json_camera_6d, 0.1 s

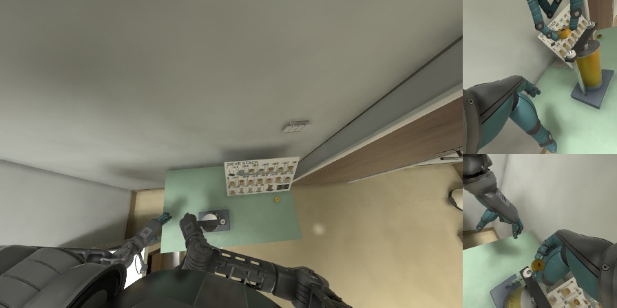R -171 313 671, -1 38 93, -56 -77 31, 22, tips 14 29 123, 23 66 125, 5 66 125, -10 43 56. L -333 359 744, 0 36 93, -40 85 -33, 96, tips 15 12 123, 24 -104 125, 6 -106 126, -10 -40 66. Base. Head 14 69. Camera 1847, 0 -36 -93
{"right": {"position": [-0.171, 0.313, 0.671], "rotation": [-0.828, 0.516, -0.218, -0.560, -0.768, 0.310], "gripper": 0.022, "thumb": [0.014, 0.029, 0.123], "index": [0.023, 0.066, 0.125], "middle": [0.005, 0.066, 0.125], "ring": [-0.010, 0.043, 0.056]}, "left": {"position": [-0.333, 0.359, 0.744], "rotation": [0.914, 0.378, -0.145, -0.405, 0.853, -0.329], "gripper": 0.096, "thumb": [0.015, 0.012, 0.123], "index": [0.024, -0.104, 0.125], "middle": [0.006, -0.106, 0.126], "ring": [-0.010, -0.040, 0.066]}, "base": [0.000, 0.000, 0.000], "head": [0.248, 1.200]}

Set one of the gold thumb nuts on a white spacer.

{"right": {"position": [-0.171, 0.323, 0.687], "rotation": [-0.828, 0.513, -0.227, -0.560, -0.774, 0.295], "gripper": 0.008, "thumb": [0.015, 0.046, 0.118], "index": [0.022, 0.056, 0.122], "middle": [0.005, 0.058, 0.122], "ring": [-0.010, 0.043, 0.056]}, "left": {"position": [-0.333, 0.359, 0.745], "rotation": [0.914, 0.378, -0.145, -0.405, 0.853, -0.329], "gripper": 0.096, "thumb": [0.015, 0.012, 0.123], "index": [0.024, -0.106, 0.124], "middle": [0.006, -0.107, 0.125], "ring": [-0.010, -0.040, 0.066]}, "base": [0.000, 0.000, 0.000], "head": [0.248, 1.200]}
